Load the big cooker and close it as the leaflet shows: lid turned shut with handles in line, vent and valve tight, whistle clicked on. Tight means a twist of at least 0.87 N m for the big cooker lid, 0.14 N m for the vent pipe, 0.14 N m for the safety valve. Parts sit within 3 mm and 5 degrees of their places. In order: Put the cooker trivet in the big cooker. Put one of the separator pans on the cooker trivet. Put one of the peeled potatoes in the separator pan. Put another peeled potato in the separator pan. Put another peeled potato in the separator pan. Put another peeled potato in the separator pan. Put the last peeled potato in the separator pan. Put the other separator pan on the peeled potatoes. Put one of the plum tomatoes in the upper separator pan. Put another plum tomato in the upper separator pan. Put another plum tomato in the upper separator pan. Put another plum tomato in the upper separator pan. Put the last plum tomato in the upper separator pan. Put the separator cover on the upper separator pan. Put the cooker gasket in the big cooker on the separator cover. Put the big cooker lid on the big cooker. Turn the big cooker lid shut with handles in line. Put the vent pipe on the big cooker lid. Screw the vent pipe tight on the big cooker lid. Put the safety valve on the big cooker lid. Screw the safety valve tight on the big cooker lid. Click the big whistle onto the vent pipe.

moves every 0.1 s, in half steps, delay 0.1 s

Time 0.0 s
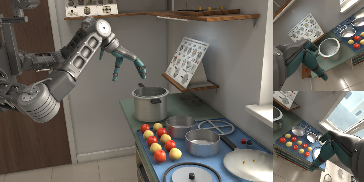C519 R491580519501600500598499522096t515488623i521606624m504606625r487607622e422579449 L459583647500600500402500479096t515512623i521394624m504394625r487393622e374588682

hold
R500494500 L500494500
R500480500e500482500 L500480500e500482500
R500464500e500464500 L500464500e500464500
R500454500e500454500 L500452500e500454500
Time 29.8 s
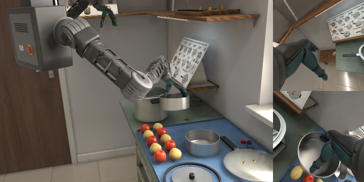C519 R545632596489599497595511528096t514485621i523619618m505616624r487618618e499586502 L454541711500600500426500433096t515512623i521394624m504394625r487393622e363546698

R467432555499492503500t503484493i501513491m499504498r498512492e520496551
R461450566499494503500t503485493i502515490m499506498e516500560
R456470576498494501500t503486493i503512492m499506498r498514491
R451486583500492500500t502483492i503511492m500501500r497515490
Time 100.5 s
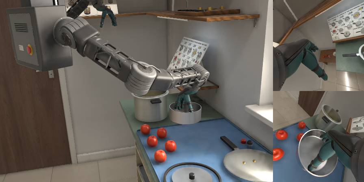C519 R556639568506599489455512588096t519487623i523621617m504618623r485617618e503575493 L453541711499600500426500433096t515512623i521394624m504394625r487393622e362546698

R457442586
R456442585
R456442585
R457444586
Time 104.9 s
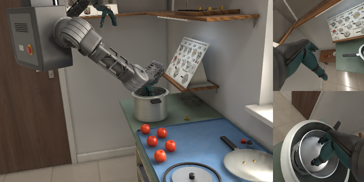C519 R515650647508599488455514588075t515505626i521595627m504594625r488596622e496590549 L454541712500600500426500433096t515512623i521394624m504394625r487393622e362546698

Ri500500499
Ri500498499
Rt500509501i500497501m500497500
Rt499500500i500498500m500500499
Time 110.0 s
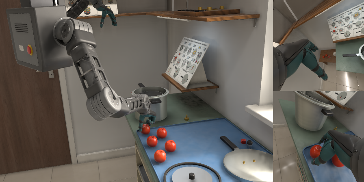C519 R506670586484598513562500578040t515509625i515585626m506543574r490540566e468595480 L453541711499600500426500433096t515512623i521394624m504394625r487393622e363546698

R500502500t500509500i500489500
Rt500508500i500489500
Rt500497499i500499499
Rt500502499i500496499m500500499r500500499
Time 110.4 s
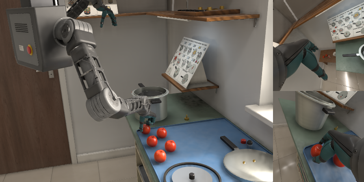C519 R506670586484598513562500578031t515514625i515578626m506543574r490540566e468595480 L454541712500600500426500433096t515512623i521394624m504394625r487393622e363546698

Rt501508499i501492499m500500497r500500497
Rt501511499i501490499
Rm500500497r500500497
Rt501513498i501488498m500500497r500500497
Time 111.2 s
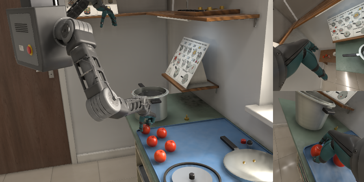C519 R506671586484598513562500578028t515516624i516576625m507543567r490540559e468595480 L453541711500600500426500433096t515512623i521394624m504394625r487393622e363546698

hold
Ri501488498m500501497r500501498
hold
hold
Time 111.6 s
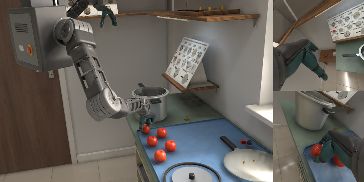C519 R506671586484598513562500578028t515517624i515576625m507544564r490542557e468595480 L453541711500600500426500433096t515512623i521394624m504394625r487393622e363546698

R501472502t500511499m500501499r500501499
R500444504500498500500
R503424517500488500500
R503418533500476500500
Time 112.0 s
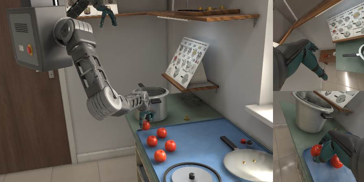C519 R506661587484598512560500580029t515516624i515575625m506545563r490543556e471592478 L453541711499600500426500433096t515512623i521394624m504394625r487393622e363546698

R508416546500468500500
R506422552500464500500
R505424554501462502500
R505424554501460502500
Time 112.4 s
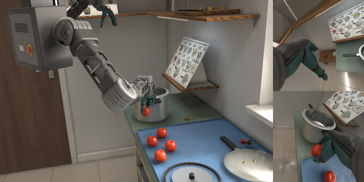C519 R507644598481598508537500593029t515516624i515576625m506545563r490543556e486587484 L453541711499600500426500433096t515512623i521394624m504394625r487393622e363546698

R507422553500460500500
R505422554500462500500
R505424557501462502500
R506432556501462502500
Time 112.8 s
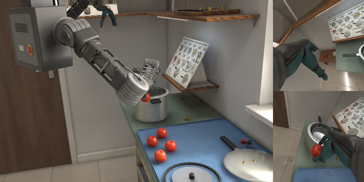C519 R508627609480598502509500600029t515516624i515576625m506545563r490543556e497586497 L453541711499600500426500433096t515512623i521394624m504394625r487393622e363546698

R509450564501462502500
R507472574500462500500
R506496584500462500500
R508514587500462500500
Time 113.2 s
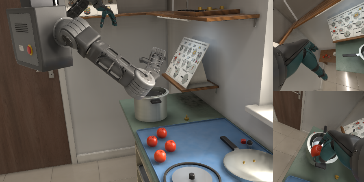C519 R509620622480598497483500599029t515516624i515576625m506545563r490543556e502587512 L454541711499600500426500433096t515512623i521394624m504394625r487393622e363546698

R509524589500464500500
R507532586500464500500
R502546568502470499500
R494556547502478499500
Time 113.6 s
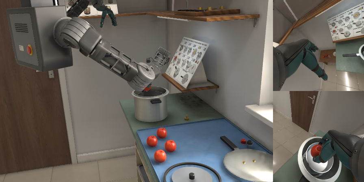C519 R510627642481598491455500589029t515516624i515576625m506545563r490543556e502586543 L454541712499600500426500432096t515512623i521394624m504394625r487393622e363546698

R490556519500488500500
R489546504500494500500
R494528497
hold
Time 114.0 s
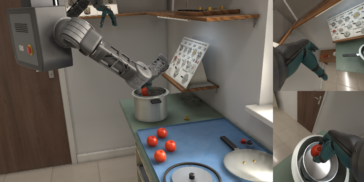C519 R508637645482598489449500586029t515516624i515576625m506545563r490543556e499587548 L453541711499600500426500433096t515512623i521394624m504394625r487393622e363546698

hold
R500500500
hold
R500500500
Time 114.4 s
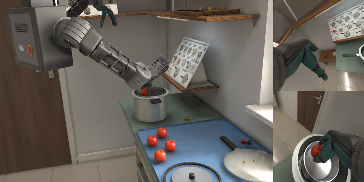C519 R508637645482598489449500586029t515516624i515576625m506545563r490543556e499587547 L453541711500600500426500433096t515512623i521394624m504394625r487393622e363546698

R496508498
R489526493
R483544491
R486552492
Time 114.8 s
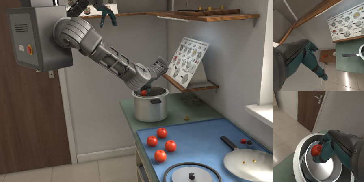C519 R506643643482598489449500586029t515516624i515576625m506545563r490543556e498589546 L453541711500600500426500433096t515512623i521394624m504394625r487393622e363546698

R493546495
R499536498
R500522500
R498508501
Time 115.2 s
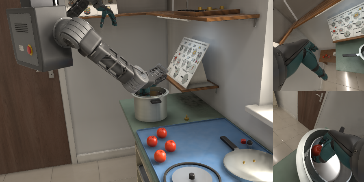C519 R505650643482598489449500586029t515516624i515576625m506545563r490543556e496591547 L453541711499600500426500433096t515512623i521394624m504394625r487393622e363546698

R500502500
hold
hold
Rt500506499i500494499
Rt501500500i500499500
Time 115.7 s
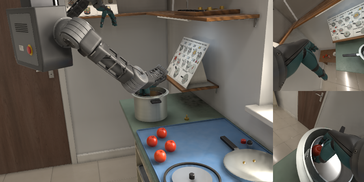C519 R505651643482598489449500586029t515516624i515576625m506545563r490543556e495591547 L453541711500600500426500433096t515512623i521394624m504394625r487393622e363546698

Rt500498500i500502500
Rt500496500i500504500
Rt500490500i500510500m500499503r500499502
Rt500486500i500515500m500499506r500499505
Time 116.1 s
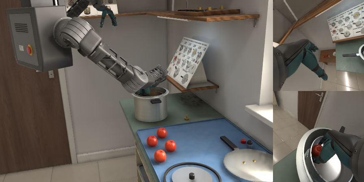C519 R505651643482598489449500586037t515511625i515581625m506545563r490542556e495591547 L454541711500600500426500433096t515512623i521394624m504394625r487393622e363546698

Rt500490500i500511500r500498506
Rm500500506r500498506
Rm500500505r500499505
Rm500499505
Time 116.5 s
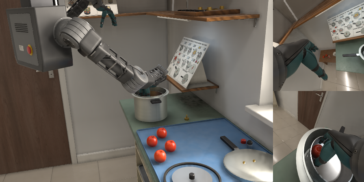C519 R505651643482598489449500586052t515501625i515592625m506544571r490540564e495591547 L454541711500600500426500433096t515512623i521394624m504394625r487393622e363546698

hold
Rr500500501
R500486500
R503460501
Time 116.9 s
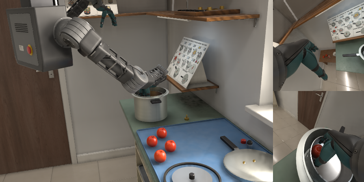C519 R505650643482598489449500586051t515501625i515592625m506543574r490540566e496591547 L453541712499600500426500433096t515512623i521394624m504394625r487393622e363546698

R513436507
R524420510500504500500
R529422498500512500500
R526440474497522499500
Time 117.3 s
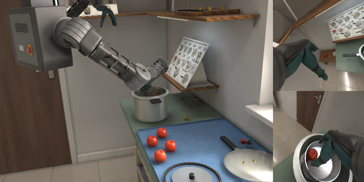C519 R509636644482598490451500587051t515501625i515592625m506543574r490540566e499588546 L453541712500600500426500433096t515512623i521394624m504394625r487393622e363546698

R519462452496530500500
R515474441495534503500
R515480437495536503500
R515488434497536502500
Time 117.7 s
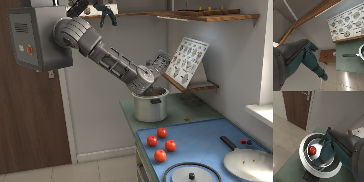C519 R513628632479597492476503597052t515501625i515592625m506543574r490540566e502588529 L454541712500600500426500433096t515512623i521394624m504394625r487393622e363546698

R517492433497536502500e501492412
R517494433497536502500
R517496433497536502500
R515502434495536503500
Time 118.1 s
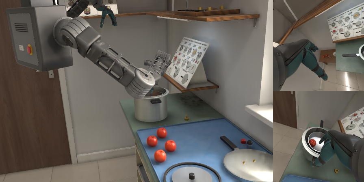C519 R516626619477597496499504600052t515501625i515592625m506543574r490540566e502587515 L454541712500600500426500433096t515512623i521394624m504394625r487393622e362546698

R515508437495536503500
R515518441497536502500
R514530444496538500500
R513538446496538500500
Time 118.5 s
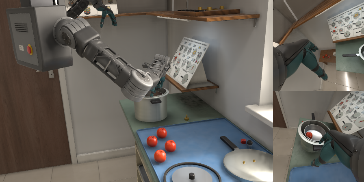C519 R520630604474597500530508595052t515501625i515592625m506543574r490540566e498583495 L454541711500600500426500433096t515512623i521394624m504394625r487393622e362546698

R512542447497536502500
R512546447497536502500
R513546449496536500500
R513544449496536500500
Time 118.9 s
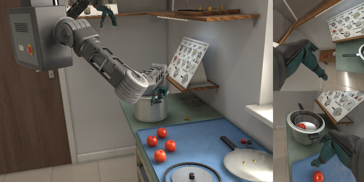C519 R523639593474596505555511583052t515501625i515592625m506543574r490540566e493581485 L453541711500600500426500433096t515512623i521394624m504394625r487393622e362546698

R513546449496538500500
R513546446496538500500
R512546447496536500500
R513544449494536501500
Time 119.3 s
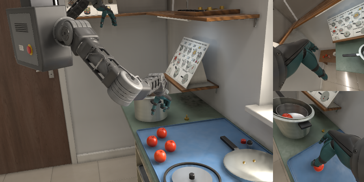C519 R526649582475596509576514564052t515501625i515592625m506543574r490540566e487581478 L453541711500600500426500433096t515512623i521394624m504394625r487393622e362546698

R511544450495536503500
R513544449497536502500
R511540455497532499500
R508532466497524499500
